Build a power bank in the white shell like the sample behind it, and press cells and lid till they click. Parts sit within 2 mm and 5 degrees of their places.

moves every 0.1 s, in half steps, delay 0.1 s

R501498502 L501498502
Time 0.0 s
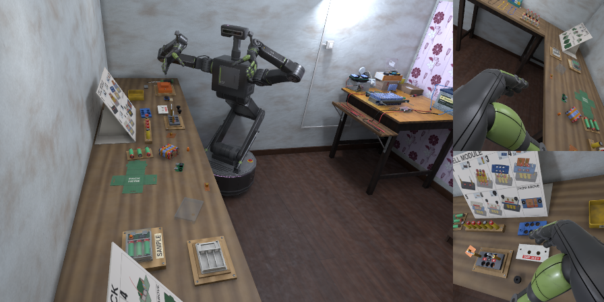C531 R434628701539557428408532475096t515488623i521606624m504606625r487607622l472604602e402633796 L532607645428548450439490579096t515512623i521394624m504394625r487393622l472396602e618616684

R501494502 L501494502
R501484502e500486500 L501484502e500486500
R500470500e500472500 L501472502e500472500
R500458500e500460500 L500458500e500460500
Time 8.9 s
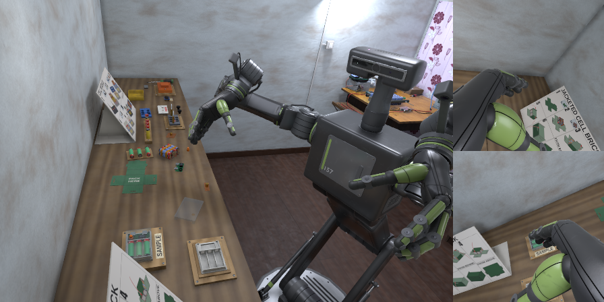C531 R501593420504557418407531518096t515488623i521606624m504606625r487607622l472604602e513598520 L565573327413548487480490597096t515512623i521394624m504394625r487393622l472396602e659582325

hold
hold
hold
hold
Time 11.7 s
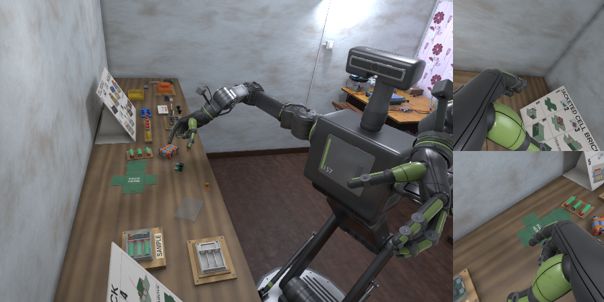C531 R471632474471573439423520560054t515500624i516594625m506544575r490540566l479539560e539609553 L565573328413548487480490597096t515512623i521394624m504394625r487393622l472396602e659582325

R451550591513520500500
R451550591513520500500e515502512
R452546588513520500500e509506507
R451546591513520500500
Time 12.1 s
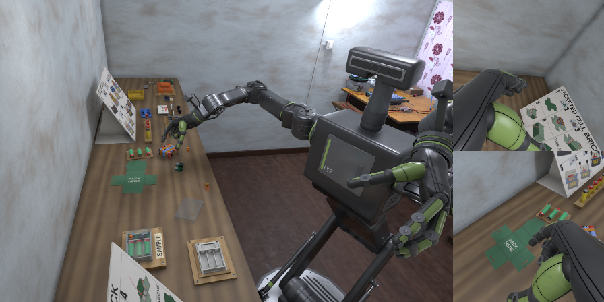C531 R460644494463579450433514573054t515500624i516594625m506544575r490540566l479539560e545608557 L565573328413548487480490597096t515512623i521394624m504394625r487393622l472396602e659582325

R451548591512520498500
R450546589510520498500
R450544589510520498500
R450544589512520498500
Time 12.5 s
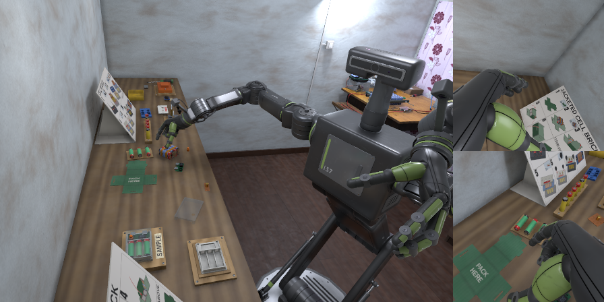C531 R448655515458583463444509583054t515500624i516594625m506544575r490540566l479539560e545608557 L565573328413548487480490597096t515512623i521394624m504394625r487393622l472396602e659582325

R448542590512520498500
R448540590511520496500
R449538587511518496500
R456530576509516497500
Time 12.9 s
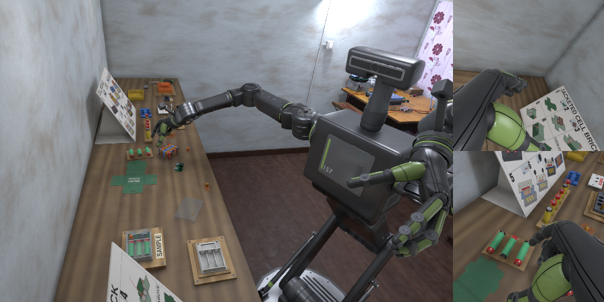C531 R436665536456587476457503590054t515500624i516594625m506544575r490540566l479539560e540610554 L564573328413548487480490597096t515512623i521394624m504394625r487393622l472396602e659582325

R471520554508512497500
R483508530504508500500
R494502513
R500498504
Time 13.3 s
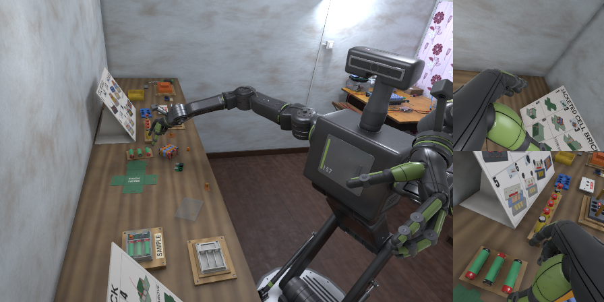C531 R430669547456588483464500593054t515500624i516594625m506544575r490540566l479539560e534612549 L564573328413548487480490597096t515512623i521394624m504394625r487393622l472396602e659582325

hold
R501498497500500500500
hold
hold
R502496499
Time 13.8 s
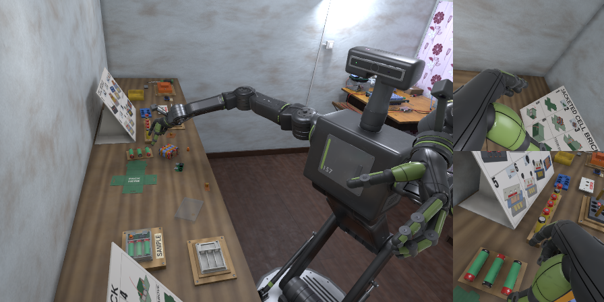C531 R430670547456588483464500593054t515500624i516594625m506544575r490540566l479539560e534612549 L564573328413548487480490597096t515512623i521394624m504394625r487393622l472396602e659582325

hold
R504492499
hold
hold
hold
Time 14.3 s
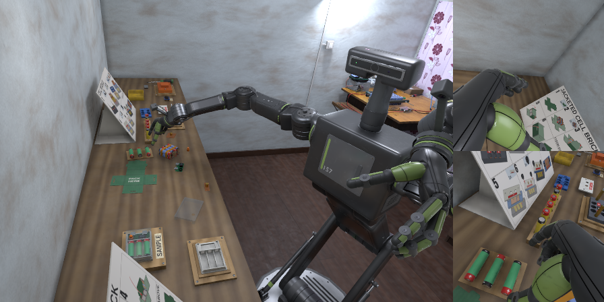C531 R430669547456588483464500593054t515500624i516594625m506544575r490540566l479539560e534612549 L564573328413548487480490597096t515512623i521394624m504394625r487393622l472396602e659582325

R499510498
R497526497
R492544495
R487554494500498500500
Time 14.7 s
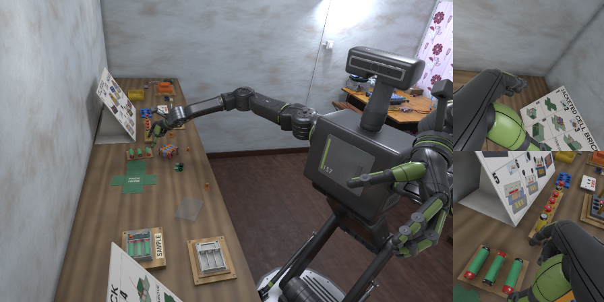C531 R429674546456588483464500593054t515500624i516594625m506544575r490540566l479539560e533613548 L565573328413548487480490597096t515512623i521394624m504394625r487393622l472396602e659582325

R489550493
R492540495
R497524497
R499512498t500506500i500493500
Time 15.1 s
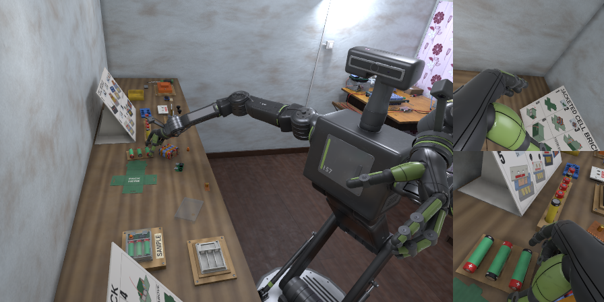C531 R426684545456588483464500593054t515500624i516594625m506544575r490540566l479539560e529617544 L564573328413548487480490597096t515512623i521394624m504394625r487393622l472396602e659582325

R502504499
Rt500505500i500493500
R502498499t500505500i500493500
R502498499t500505500i500494500
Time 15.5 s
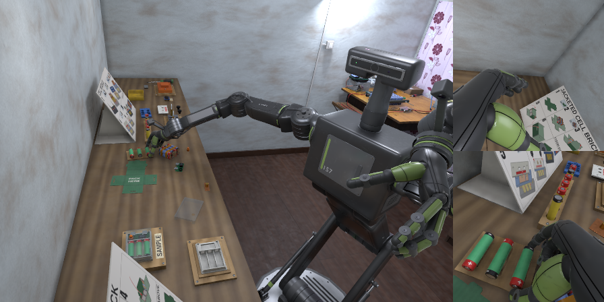C531 R426686545456588483464500593044t515506624i516586625m506544575r490540566l479539560e528618543 L564573328413548487480490597096t515512623i521394624m504394625r487393622l472396602e659582325

Rt500505500i500499500
Ri500495500m500500499r500500499
Rt500510500i500489500m500500497r500500497l500500498
Rt501514499i501483499l501500497
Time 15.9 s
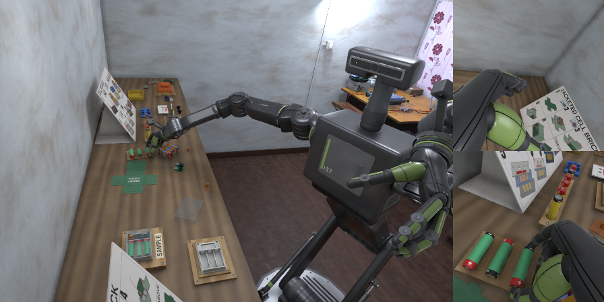C531 R426686545456588483464500593041t515508624i515584625m506544574r490540566l479539560e528618543 L564573328413548487480490597096t515512623i521394624m504394625r487393622l472396602e659582325

R502496499i501485499m500500497r500500497
R502490499t500516499i501484499m500500497r500500497l501500497
R504480494500498500500m500500497r500500497
R511464483501490497500m500500497r500500497l500500497
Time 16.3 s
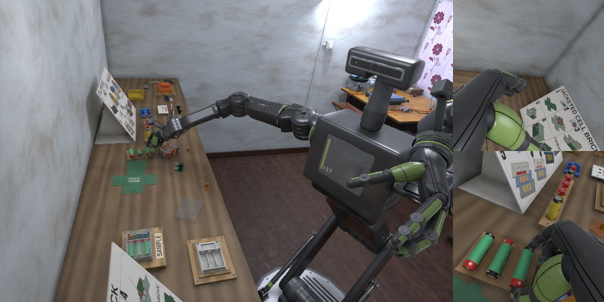C531 R426685545456588483463500593040t515508624i515583625m506544570r490540562l479539556e528618543 L564573328413548487480490597096t515512623i521394624m504394625r487393622l472396602e659582325

R519452465504478492500
R531448439507462489500t501516499m500500497r500501497l500500498
R540450419510448486500
R545458409512444485500t502516499m500500497r500501498l500501498
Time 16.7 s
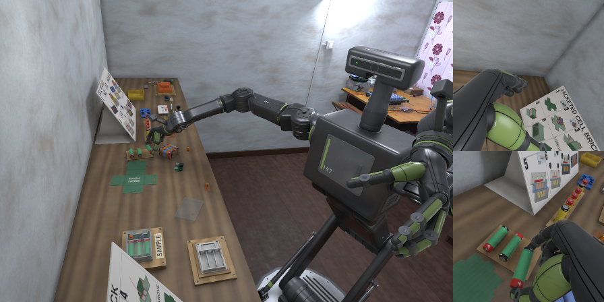C531 R433675532469592477440499580040t514508624i515583626m506544566r490541558l479539553e534613549 L564573328413548487480490597096t515512623i521394624m504394625r487393622l472396602e659582325

R546466400513442484500
R547474397514442486500m500501498r499501499l500501499
R548478395515442490500
R550480394516442492500
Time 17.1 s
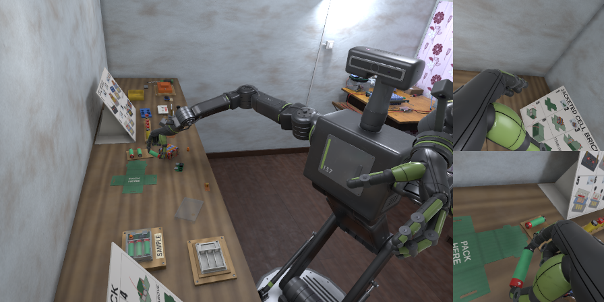C531 R442669513486597478414499551040t515508624i515583626m506545564r490541557l479540552e536611551 L564573328413548487480490597096t515512623i521394624m504394625r487393622l472396602e659582325

R550482394516442492500m500500499r500501499l500501499
R551486391519442493500
R551488391518442497500
R554492393519442499500e475502477 Le500500500
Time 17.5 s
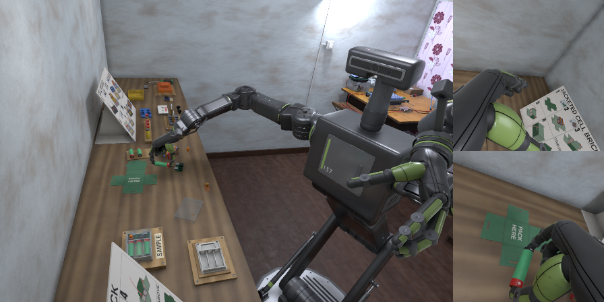C531 R455666487499600490400499504041t515508624i515583626m506545563r490542556l478541551e532612548 L564573328413548487480490597096t515512623i521394624m504394625r487393622l472396602e659582325

R554492393520444501500
R554492393518444502500
R557498394517442505500
R555498394515442507500
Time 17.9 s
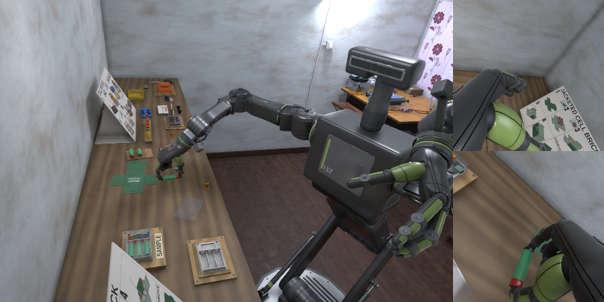C531 R465666467499600503406500466041t515508624i515583626m506545563r490542556l478541551e527613542 L564573328413548487480490597096t515512623i521394624m504394625r487393622l472396602e659582325

R557498394516442509500
R558498393515444512500e462502448
R557500396513444512500
R558504397512442515500
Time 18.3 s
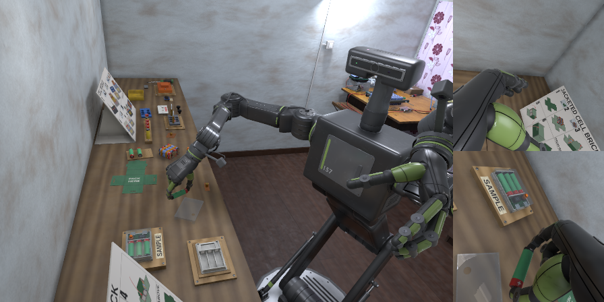C531 R477666444487598512429500429041t515508624i515583626m506545563r490542556l478541551e519615532 L564573328413548487479490597096t515512623i521394624m504394625r487393622l472396602e659582325

R560506397510442515500t500516499r500501500l500501500
R561508399508442516500
R559510399506442517500
R557512402504444518500
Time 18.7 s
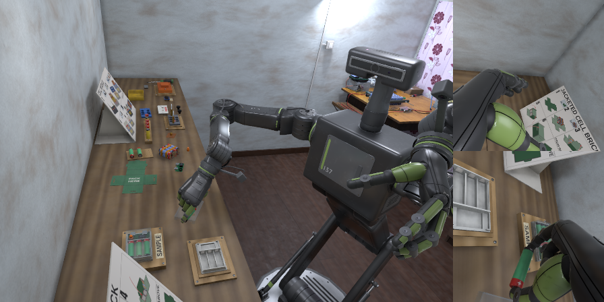C531 R490668418468594510472500404041t515508624i515583626m506545563r490543556l478542551e510617513 L565573328413548487480490597096t515512623i521394624m504394625r487393622l472396602e659582325

R558514404503442518500
R556520409501444519500e487508430
R552522415498448518500e489496436
R538516437496460512500e492480445
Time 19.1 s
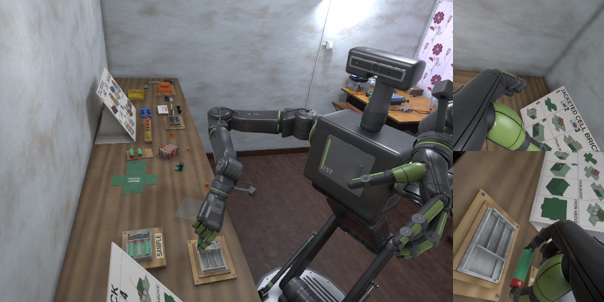C531 R500672399455589497509501400041t515508624i515583626m506545563r490543556l478542551e507619501 L565573328413548487480490597096t515512623i521394624m504394625r487393622l472396602e659582325

R523510464496476508500e494470468
R509504484497488503500e497478482
R504500494e498484490
R503498501500498500500e500488494
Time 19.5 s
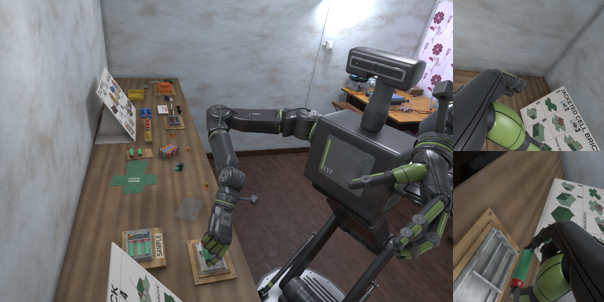C531 R505674391452587487526500403041t515508624i515583626m506545563r490543556l478542551e506614493 L565573327413548487480490597096t515512623i521394624m504394625r487393622l472396602e659582325

Re499488498
R501498502
hold
hold
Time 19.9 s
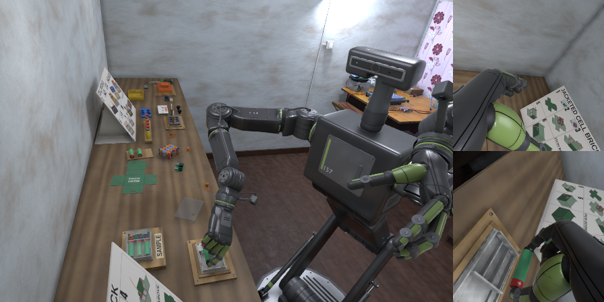C531 R505674391452587487526500404041t515508624i515583626m506545563r490543556l478542551e506612492 L565573327413548487480490597096t515512623i521394624m504394625r487393622l472396602e659582325

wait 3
R499500503
R500500504
hold
hold
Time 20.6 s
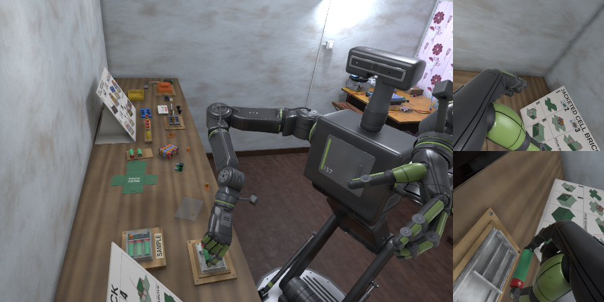C531 R504674391452587487526500403041t515508624i515583626m506545563r490543556l478542551e506612492 L565573328413548487480490597096t515512623i521394624m504394625r487393622l472396602e659582325

hold
R495514504498500501500e499494498
R492526507497498499500e500494500
R496522506497498499500e500496500
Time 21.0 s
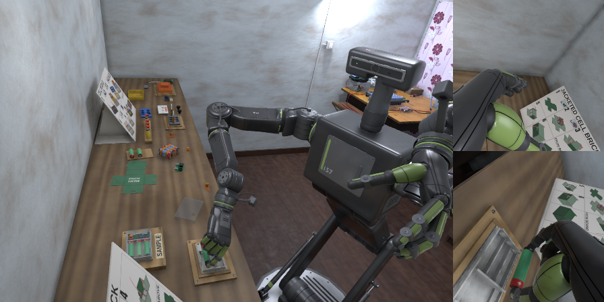C531 R504678392452587486527499404041t515508624i515583626m506545563r490543556l478542551e506612492 L565573328413548487480490597096t515512623i521394624m504394625r487393622l472396602e659582325

R499512503e500496494
R503508501e500496494
R503504501e498494494
R501500502e500492496
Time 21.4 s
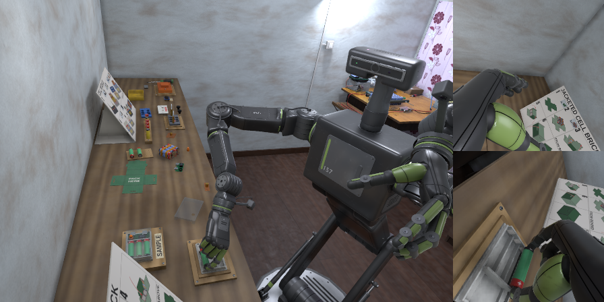C531 R503680392452587486527499404041t515508624i515583626m506545563r490543556l478542551e506611492 L565573328413548487480490597096t515512623i521394624m504394625r487393622l472396602e659582325

Re500492494
R501500502
hold
hold
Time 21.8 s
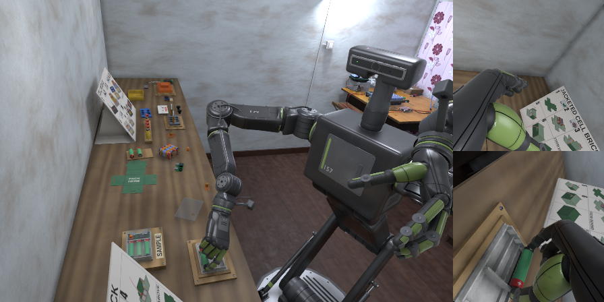C531 R503681392452587485527499404041t515508624i515583626m506545563r490543556l478542551e506610491 L565573328413548487480490597096t515512623i521394624m504394625r487393622l472396602e659581325

hold
Rt500512500i501488499
R501500502t500504500i500496500
R500500504t500499500i500501500
R500496506t500497500i500503500
R500494504t500495500i500505500
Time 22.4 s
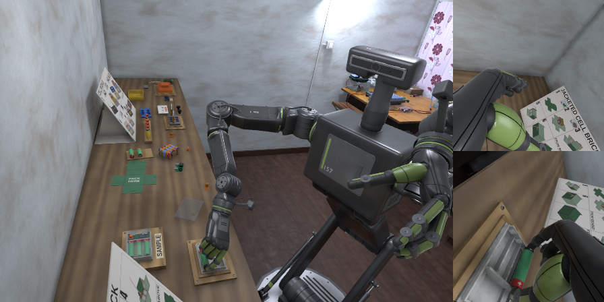C531 R503681392452587485527499404043t514506624i515584626m506545563r490543556l478542551e506610491 L565573328413548487480490597096t515512623i521394624m504394625r487393622l472396602e659582325

R500490504t500498500i500503500m500499503r500499502l500499501
R497478510499504498500t500495500i500507500m500499505r500500503l500500503
R491466521500512496500m500500506r500498505l500499504
R477460543500528489500m500500506r500499504l501497504
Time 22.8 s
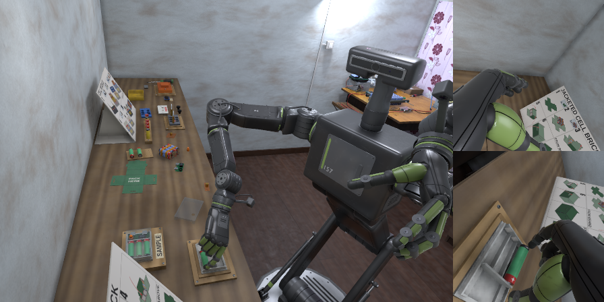C531 R502677394453587487525498403050t514502624i515591626m506544566r490543558l478542553e506608493 L565573327413548487480490597096t515512623i521394624m504394625r487393622l472396602e659581325

R462462563503542484500t501500500m500500506r500500504l501498505
R453468579501548480500r500500503l500500503e511476558
R447474588499552479500m500500503l500500503e514484567
R447478592497556480500r500500502
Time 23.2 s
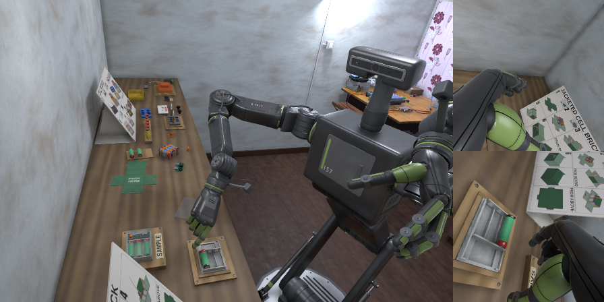C531 R493670411464593503487498401053t515501624i515593626m506544573r490542564l478540558e508603507 L565573328413548487480490597096t515512623i521394624m504394625r487393622l472396602e659582325

R445480593497556480500r500499502
R446486595494556479500l501500501
R446488595490556480500
R446490595489554483500
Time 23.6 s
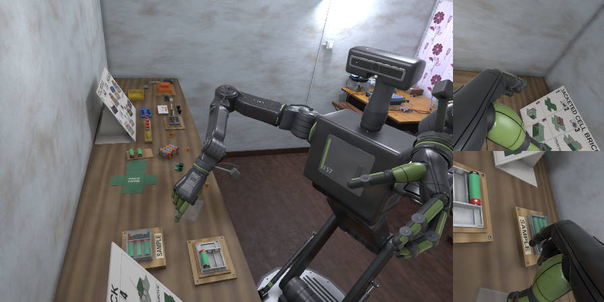C531 R483667429480598509452498412053t515501624i515593626m506544574r490541566l479539560e512604519 L565573328413548487480490597096t515512623i521394624m504394625r487393622l472396602e659582325

R444492597487554483500
R445494599486556484500
R447494599484556487500
R447496599483554489500
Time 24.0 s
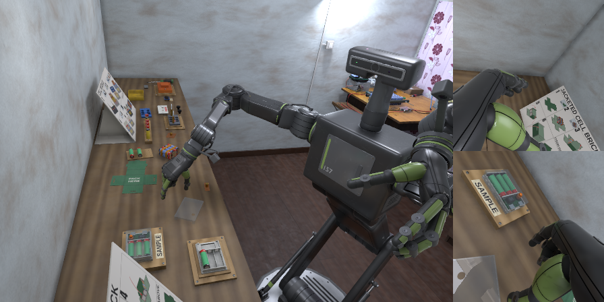C531 R471666450496600503420499440053t515501624i515593626m506544574r490541566l479539560e519606533 L565573328413548487480490597096t515512623i521394624m504394625r487393622l472396602e659582325

R448496600482556492500
R449496598480556492500
R451498597481554494500
R451500599480554497500
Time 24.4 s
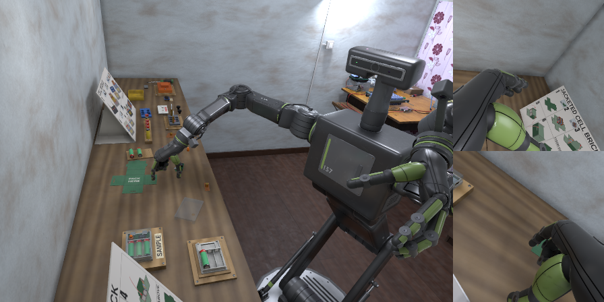C531 R459666472502599489402499479053t515501624i515593626m506544574r490541566l479539560e527609543 L564573328413548487480490597096t515512623i521394624m504394625r487393622l472396602e659582325

R453500598479554501500
R453502598480554503500
R453502598480556503500
R455504598481556505500
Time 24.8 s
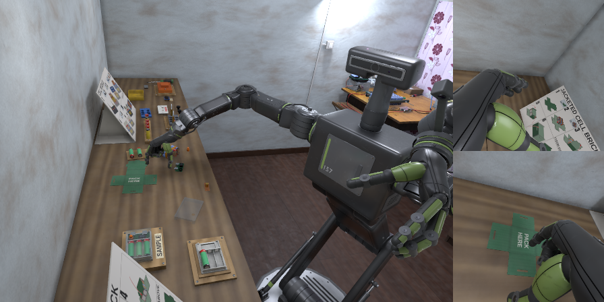C531 R448666493494596473402499520053t515501624i515593626m506544574r490541566l479539560e534611549 L564573328413548487480490597096t515512623i521394624m504394625r487393622l472396602e659582325

R455506598480556510500
R456508595481556511500
R458508593483554513500
R458510593486554514500
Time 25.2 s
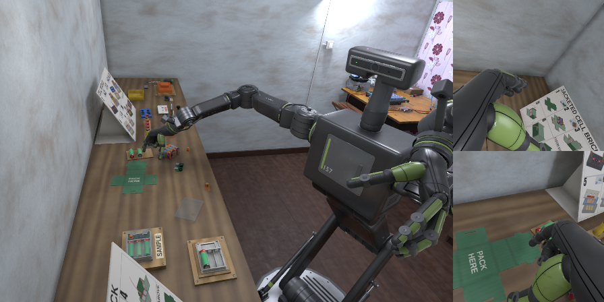C531 R437668514475590465419500559053t515501624i515593626m506544574r490541566l479539560e537611551 L564573328413548487480490597096t515512623i521394624m504394625r487393622l472396602e659582325

R457514591487556516500
R459518586487554518500
R462518576490550519500
R472514557493538515500e475498477 Le500502500
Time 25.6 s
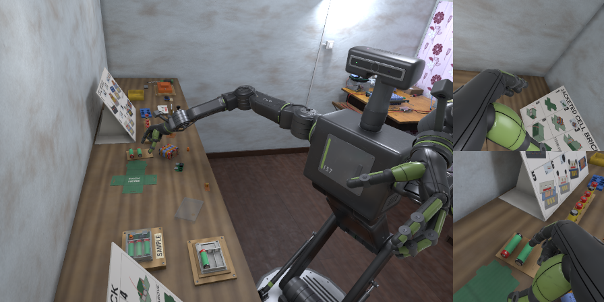C531 R426672534452583471450500586053t515501624i515593626m506544574r490541566l479539560e534612549 L564573328413548487480490597096t515512623i521394624m504394625r487393622l472396602e659582325

R485508533497524510500
R492498518498514505500
R498500507
hold
